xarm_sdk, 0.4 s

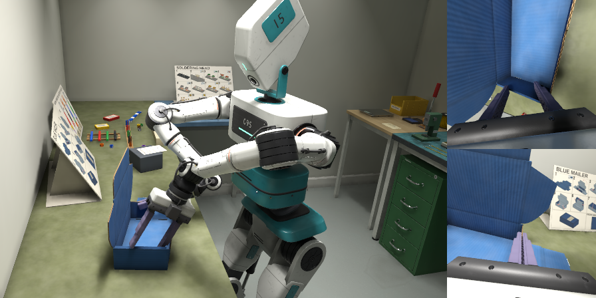R 457 -137 876, 89 -31 -33, -32 -95 2, 2. L 528 116 888, 51 -5 -86, -84 17 -51, 69. Base. Camera 820 1014 1564, -47 -80 -36, -87 48 6
right.set_servo_cartesian([457.1, -137.4, 875.9, 176.2, -70.9, -15.1])
right.set_gripper_position(15)
left.set_servo_cartesian([527.9, 115.7, 888.3, -149.4, 2.6, -99.7])
left.set_gripper_position(458)
base.move(0.0, 0.0, 0.0)

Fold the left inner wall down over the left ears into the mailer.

right.set_servo_cartesian([457.8, -142.1, 866.1, 171.4, -69.1, -11.7])
right.set_gripper_position(0)
left.set_servo_cartesian([525.9, 117.6, 868.4, -163.6, 2.2, -101.2])
left.set_gripper_position(445)
base.move(0.1, 0.1, 0.0)
